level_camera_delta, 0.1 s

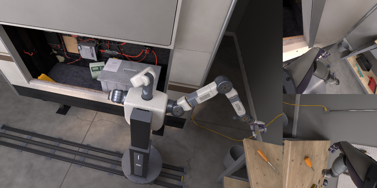R 917 1177 669, 36 64 -67, 88 0 47, 70, tips 15 4 124, 24 89 126, 6 89 125, -10 40 66, -21 39 60. L 226 1333 940, 54 53 -65, -54 -38 -75, 92, tips 15 7 125, 21 -100 126, 4 -100 125, -13 -101 121, -28 -99 105. Base. Camera 1536, 2 74 67, 100 -2 0

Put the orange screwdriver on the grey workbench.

R501501499500500500501t500500500i500500500m500500500r500500500l500500500 L501500499500500500499t500500500i500501500m500500500r500500501l499498499 B500500500
